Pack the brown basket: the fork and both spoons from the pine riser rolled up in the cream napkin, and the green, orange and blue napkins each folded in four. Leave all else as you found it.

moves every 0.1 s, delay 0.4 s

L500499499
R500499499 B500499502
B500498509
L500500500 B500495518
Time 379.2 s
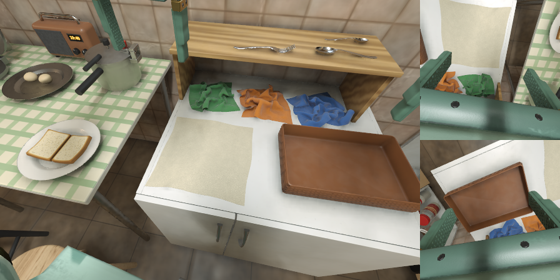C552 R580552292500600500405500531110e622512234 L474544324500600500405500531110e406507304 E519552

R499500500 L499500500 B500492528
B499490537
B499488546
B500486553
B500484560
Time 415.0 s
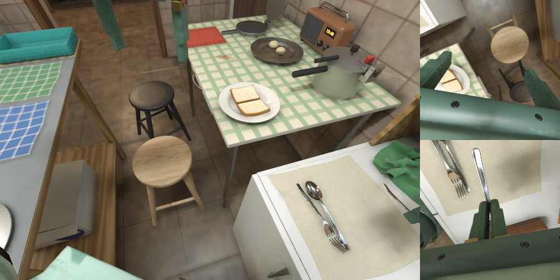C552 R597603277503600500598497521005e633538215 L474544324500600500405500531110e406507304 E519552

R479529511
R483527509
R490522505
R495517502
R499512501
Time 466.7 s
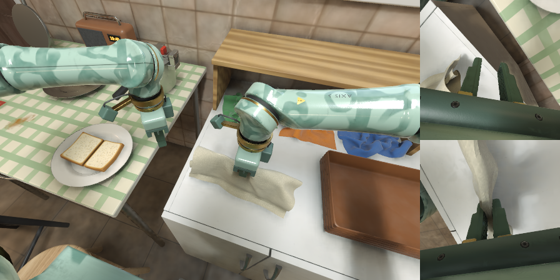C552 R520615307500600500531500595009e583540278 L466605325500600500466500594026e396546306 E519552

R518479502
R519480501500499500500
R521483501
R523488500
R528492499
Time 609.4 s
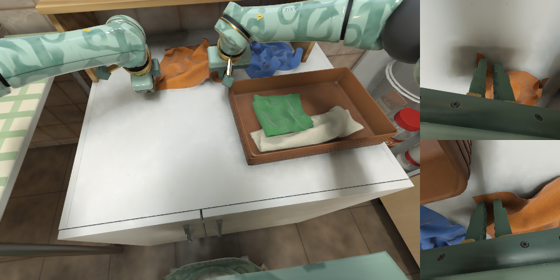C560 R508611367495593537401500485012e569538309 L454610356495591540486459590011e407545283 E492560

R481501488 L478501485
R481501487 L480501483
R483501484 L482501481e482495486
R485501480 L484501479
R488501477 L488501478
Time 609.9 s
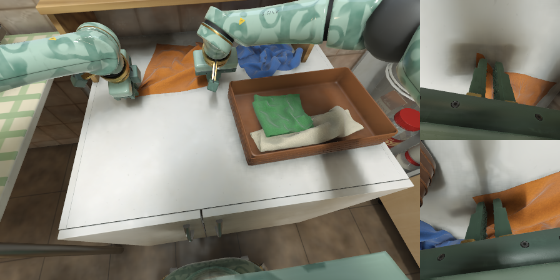C560 R498611363495593537401500485012e562538309 L441610350495591541486459590011e395545277 E492560

R490501475 L490501478
R493501475 L493501479
R495501474 L495501478
R498501474 L497501478
R500501473 L499501477
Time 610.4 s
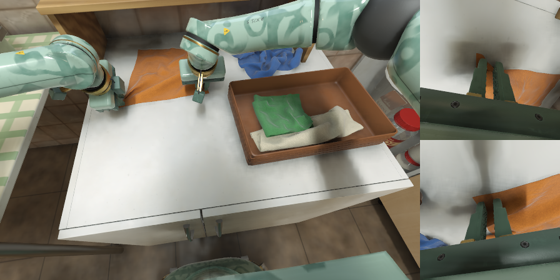C560 R490611353495593537401500485012e558537309 L433611340494591541486459590011e386543269 E492560

R502501474 L500501477
R503501474 L501501476
R503501473 L502501476
R503501473 L503501476
R503501473 L502501476
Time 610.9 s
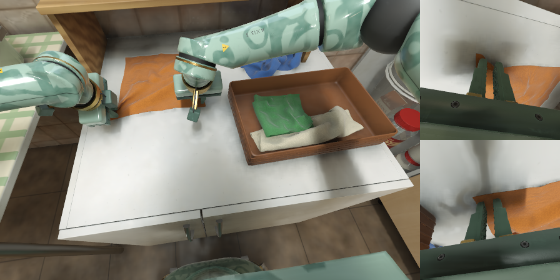C560 R489611342494592538401500485012e559534309 L431611330494591541486459590011e380543263 E492560

R503501474 L502501476
R504501474 L503501476
R504501475 L503501477
R504501479 L502500481
R503501485 L502500486
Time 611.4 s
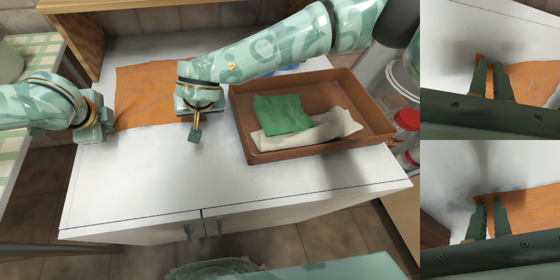C560 R490611327494592538401500485012e560532309 L433611317494591541486459590011e376543257 E492560

R502501492 L501501492
hold
hold
hold
R501495499497503500500 L500495500498500500500e500491502
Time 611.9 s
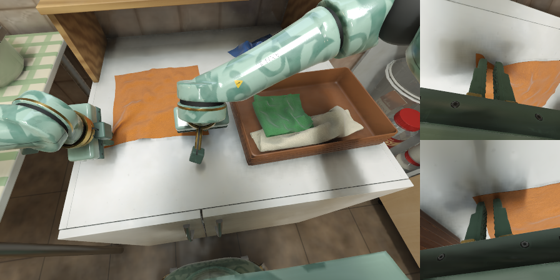C560 R491611317494592538401500485012e560531309 L434611308494591540486459590011e374543254 E492560

R501489500494506501500 L500490501495500500500e501488504
R501487502493510503500 L500488502494500499500
R501489501492513504500 L500490501493500499500
R501493501492516503500 L500493501493500499500
R501496501493516503500 L500496501493500499500
R500499500496510502500
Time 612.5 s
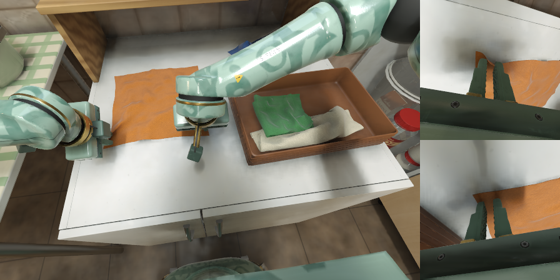C560 R492610317495594535401499488012e561530309 L434610307494592538486461591011e374541254 E492560

hold
L500499499
R500499499500500500500
R500499500499501500522 L500499500499500500522
R501499500498507501500 L500499500498500500500
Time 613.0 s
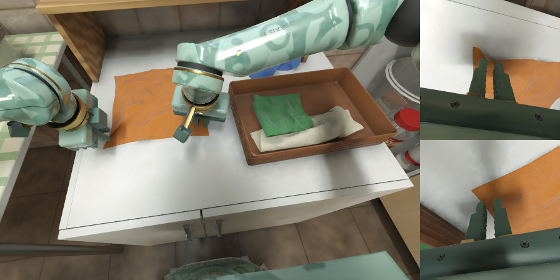C560 R492606318497597523401493514012e564532309 L434606308496596526486473595011e375538256 E492560

R501499500496513502500e503509500 L501498500496500499500
R501498501495517503500 L501499500495500499500
R501498501495518503500 L500499500495500499500
R501499501495518502500 L500499499495500499500
R500499500496518502500 L500499500496500500500
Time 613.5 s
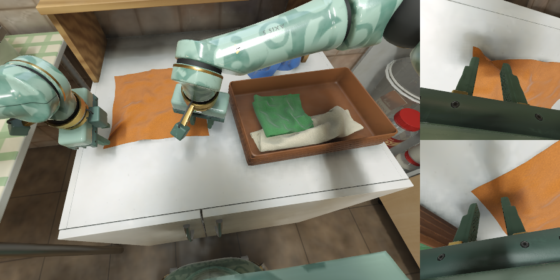C560 R492606318497598521403493521034e564532309 L434606308496597524486475596033e375538256 E492560

R500499500496518502500 L500499500496500500500
R500500500496518502500 L500499500496500499500
R500499500497518501500 L500499499496500499500
R500499500497518501500 L500499499496500500500
R500500499497518501500 L500500500496500500500
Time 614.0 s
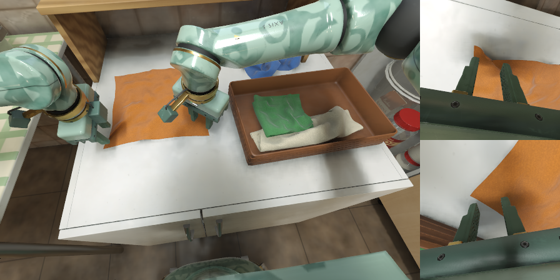C560 R492605318498599513415492552034e565536309 L434606308497599516485484598033e376537258 E492560

R501501499497518501500 L500500500496500499500
R500501500497518501500 L500501499497500499500
R500501500497518500500 L500501499497500500500
R500501499497518500500 L500502499497500500500
R500502499498518500500 L500502500497500500500
